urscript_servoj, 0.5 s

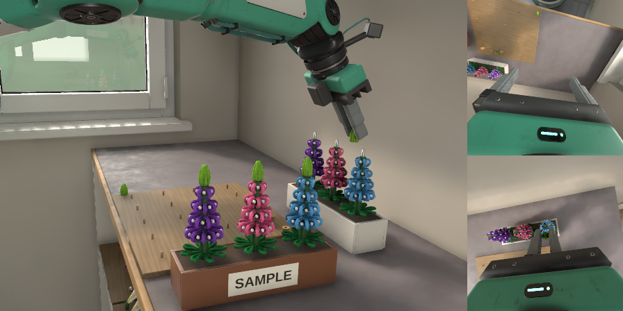R joints 106 45 -111 73 -92 58 32, 809 -390 219, 50 -2 -86, -3 -100 0, 16. L joints 118 18 -91 72 -67 105 -123, 626 61 431, 0 0 -100, 0 100 0, 110. Torso joints 601. Base. Camera 316 -996 358, 38 89 -25, 92 -39 2
servoj([1.8475, 0.7907, -1.9367, 1.2697, -1.6110, 1.0056, 0.5534]) # right
rq_move(217) # right
servoj([2.0571, 0.3086, -1.5930, 1.2621, -1.1623, 1.8248, -2.1403]) # left
rq_move(0) # left
set_torso([0.601])
set_base([0.000, 0.000, 0.0000])

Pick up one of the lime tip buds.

servoj([1.8235, 0.7485, -1.9222, 1.1873, -1.5884, 1.0021, 0.5100]) # right
rq_move(255) # right
